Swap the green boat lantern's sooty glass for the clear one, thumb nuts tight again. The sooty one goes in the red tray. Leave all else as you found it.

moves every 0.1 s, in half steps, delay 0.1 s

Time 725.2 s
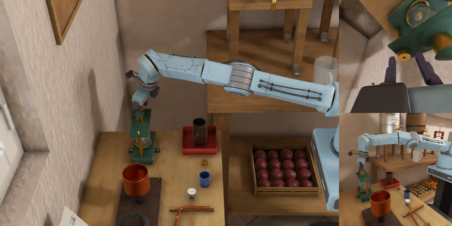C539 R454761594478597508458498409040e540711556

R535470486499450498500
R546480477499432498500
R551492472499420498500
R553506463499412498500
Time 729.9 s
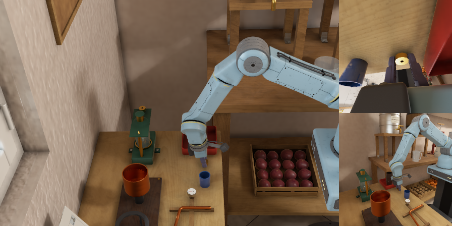C539 R509802550516599499506500600025e547685547

R500488500
R498476501500498500500
R491464504500486500500
R478458506500472500500
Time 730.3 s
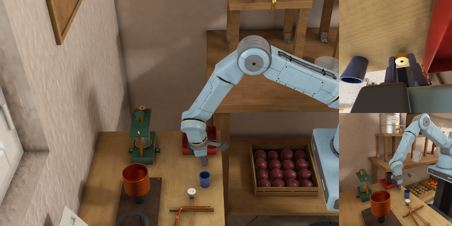C539 R509799550516599499506500600025e548684547

R462452509500452500500
R449448513498432501500
R436440514498416501500
R431436516498410501500
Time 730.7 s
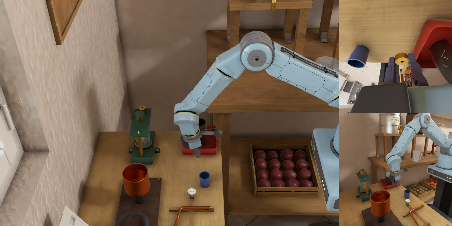C539 R501789551516599505471500596025e550681548

R425432514500404500500
R426432516500404500500
R428434515498408501500
R430436515498410501500
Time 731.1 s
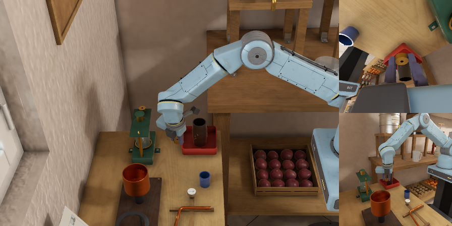C539 R486774555509599514416500554025e550681550

R432442511498414501500e494520520
R432446509498416501500e493532532
R431452514499418503500e485542531
R432464511499422503500e478552514
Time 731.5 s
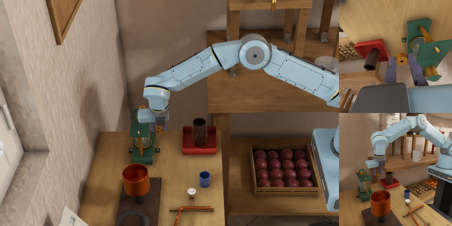C539 R471760558499599516400500491025e548686554

R438476509500430500500e473562499
R444488508500442500500e471570485
R456496505500456500500e472570478
R470498503500472500500
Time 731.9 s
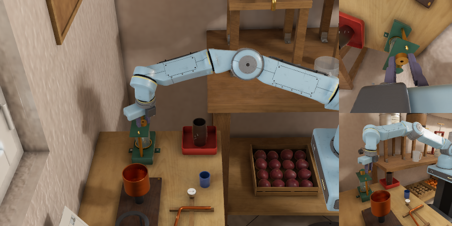C539 R457755560491599513418500443025e543699555

R483500501500484500500
R494500501
hold
hold
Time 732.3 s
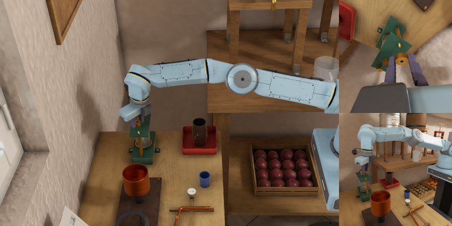C539 R453754560489599512427500432025e540708551

hold
hold
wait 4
R500510500
R502520499
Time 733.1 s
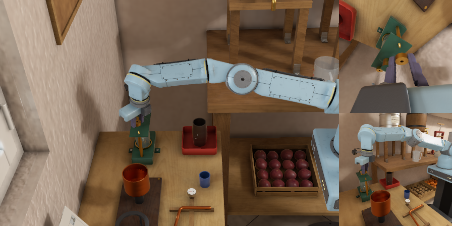C539 R453755560489599512427500432025e540708551

R502528499
R500528500
R500526500
R500520500
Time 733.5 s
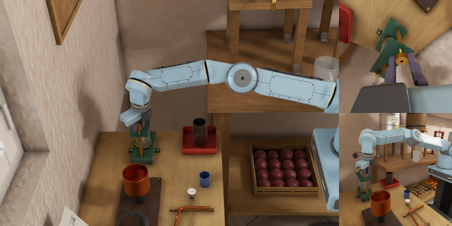C539 R453761560489599512427500432025e540708553

R500514500
R500512500
R500508500
hold
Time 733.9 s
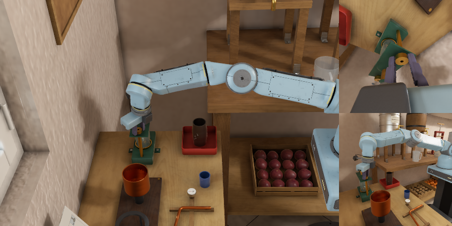C539 R453763560489599512427500432025e540709553

hold
R502504499496520500500
R505504496493544499500
R506504493487572501500
R507504490481596502500
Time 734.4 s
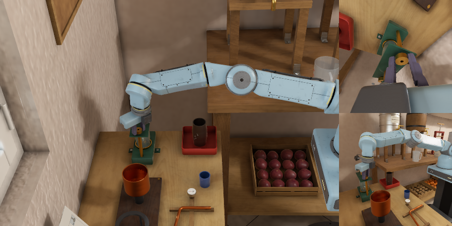C539 R454763560491599511417499444025e540711552

R504504489477606504500e497508493
R501504488480608505500e502492490
R499504489485606505500e500484491
R498504490486604504500e499486489
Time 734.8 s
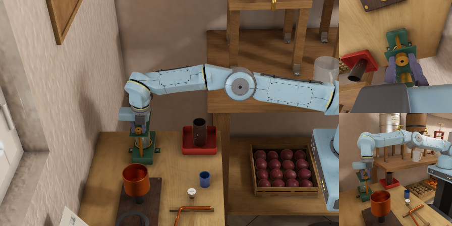C539 R454764557493600502401493515025e539712550

R497502493488600503500e498490490
R495502494492598502500
R494502496492596502500
R492502497493596503500
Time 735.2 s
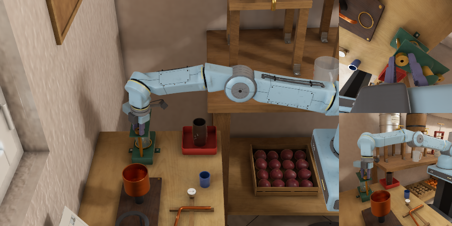C539 R453764555490599498438495579025e539711548

R493502499494596505500
R491502500494596505500
R492502502494594505500
R493502503494592507500
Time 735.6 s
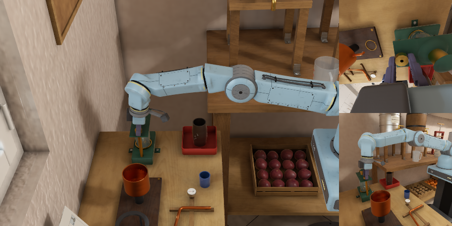C539 R450764555486599501504499600025e539710546

R494502505493594510500
R493502508490596511500
R495500509486596513500
R496500511482598515500
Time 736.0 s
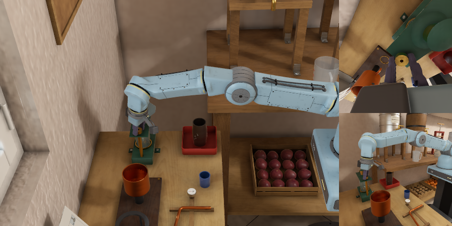C539 R448763556482598509567505574025e539709543

R497498512475602513500
R500498513466606511500
R502498514458608510500
R504500514457608507500
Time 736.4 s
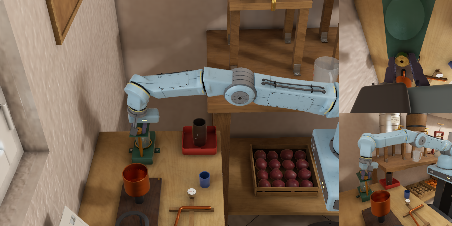C539 R447763558480598506598520508026e538710543

R508502512462606500500
R510502513471606494500
R511502510481600491500
R512502508487594491500
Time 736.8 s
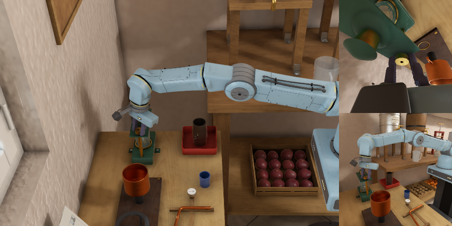C539 R448764560478598495571512431026e539709547

R510500507491580491500
R509500505495556494500
R506498504498534496515
R502496505499516498500
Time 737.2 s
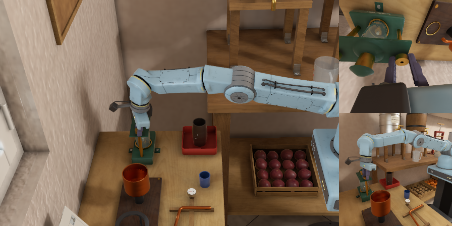C539 R450764561482598499523503403025e539709545

R501496506500498500500
R494498507501474502500
R490498502504450505500
R488500499508426507500
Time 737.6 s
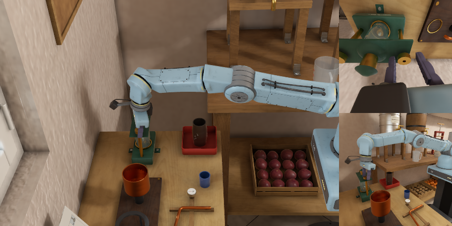C539 R450763562482598499524503403040e539711546

R488496492513408509500
R489496490519400509500
R489498485525400506500
R493498484531400501500
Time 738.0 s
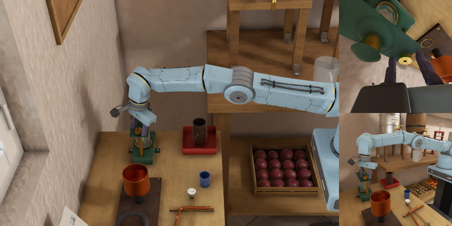C539 R447763561478597496577515438040e538713548

R496500482539398498500
R501500482540398495500
R503500483535398490500
R504504485525400488500
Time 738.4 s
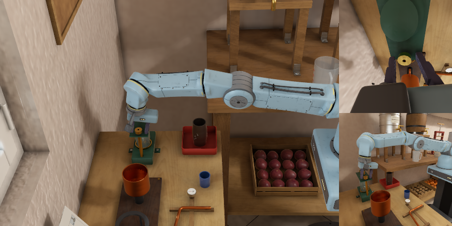C539 R446763557479598506597520513040e538714544

R507506486518402487500
R512500488512402488500
R515502489508404490500
R515502493507406490500
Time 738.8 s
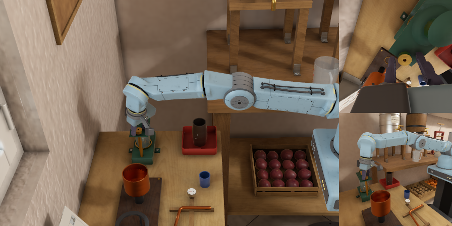C539 R448763554482598507562506578040e538713542

R515500495505406491500
R516502497505406491500
R516502501506402493500
R515500504506400495500
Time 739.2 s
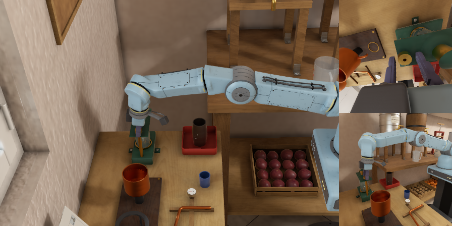C539 R451764553487599501496499600040e539709544

R515500509507400497500
R513500509507400497500
R512500512510402498500e505490520
R508502514511402499500
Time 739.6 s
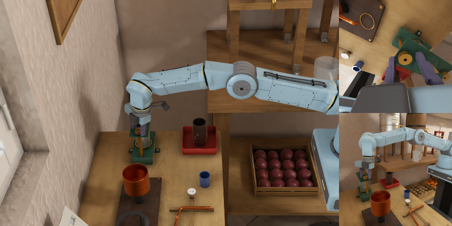C539 R454764555491600498429495570040e540707547

R507500515513400499500
R503500516513398499500e501504522
R499500516513394499500e503510530
R494498520513394500500e502516532
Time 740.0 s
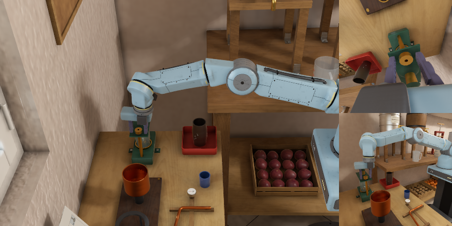C539 R456764558493600502400493501040e540706551

R492498512511406499500e503520525
R491498509507430501500
R493500503503458501500
R496502502500482500500
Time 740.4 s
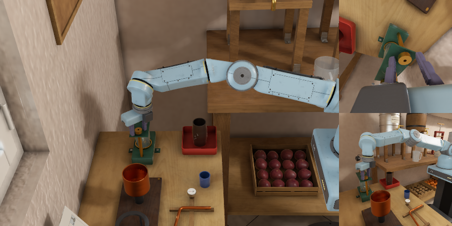C539 R455764561490599505422495438040e541709556

R500500500500496500500
R500500500
hold
R497500499500502500477
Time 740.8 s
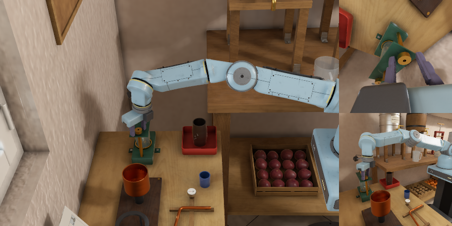C539 R454764561490599504427495431040e540709556

R496498495
R497498493499512498500
R499500494497530499500
R502502495496556500500
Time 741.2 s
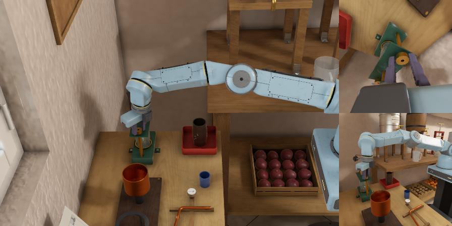C539 R453763560490599504425496434026e540712554

R503502492491582500500
R504502489489598501500e496498486
R501502488487604501500e501494482
R499502489486602502500e499492483
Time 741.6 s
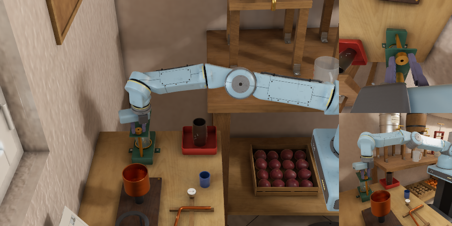C539 R454763558493600503401494485025e539712551

R498502490486600502500e501494488
R496502491488600503500e498490490
R495502494492598502500e502492486
R493502494492596502500e502496486
